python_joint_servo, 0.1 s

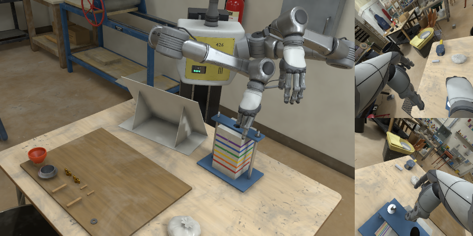R joints 108 20 -89 106 77 -97 136, 574 115 273, 0 0 -100, 87 -49 0, 53, tips 11 4 134, 16 98 136, 7 47 80, -11 43 71. L joints 85 64 -47 119 76 -99 70, 620 195 463, 0 0 -100, -100 0 0, 104, tips 9 10 133, 25 -112 135, 6 -113 135, -11 -113 131. Torso joints 673. Base. Camera 1613 -204 953, -85 4 -52, 2 100 6
right.servo_j([1.880, 0.350, -1.554, 1.849, 1.341, -1.686, 2.373])
right.gripper.move(0.053)
right.move_thumb(0.011, 0.004, 0.134)
right.move_index(0.016, 0.098, 0.136)
right.move_middle(0.007, 0.047, 0.080)
right.move_ring(-0.011, 0.043, 0.071)
left.servo_j([1.485, 1.112, -0.817, 2.083, 1.320, -1.724, 1.225])
left.gripper.move(0.104)
left.move_thumb(0.009, 0.010, 0.133)
left.move_index(0.025, -0.112, 0.135)
left.move_middle(0.006, -0.113, 0.135)
left.move_ring(-0.011, -0.113, 0.131)
torso.move(0.673)
base.move(0.000, 0.000, 0.000)

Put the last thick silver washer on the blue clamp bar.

right.servo_j([1.823, 0.476, -1.613, 1.933, 1.255, -1.627, 2.329])
right.gripper.move(0.040)
right.move_thumb(0.013, 0.013, 0.128)
right.move_index(0.016, 0.088, 0.129)
right.move_middle(0.006, 0.047, 0.081)
right.move_ring(-0.011, 0.044, 0.070)
left.servo_j([1.483, 1.114, -0.817, 2.085, 1.320, -1.723, 1.225])
